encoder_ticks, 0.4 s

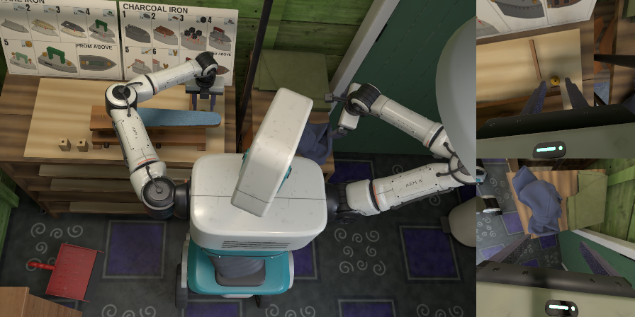R joints -4 129 19 132 -70 63 -21, 387 -301 272, 34 -6 -94, 90 -29 34, 128. L joints 89 28 -99 84 -90 80 56, 516 134 73, 0 0 -100, 0 -100 0, 50. Torso joints 366. Base. Camera -300 158 1425, 41 -10 -91, -1 -99 11
2008,3519,2259,3553,1251,2761,1805,128,3056,2367,926,3003,1021,2962,2687,50,366,0,0,2048

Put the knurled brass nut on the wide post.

2008,3519,2259,3553,1251,2761,1805,128,3030,2365,915,3000,1000,2936,2690,50,366,0,0,2048
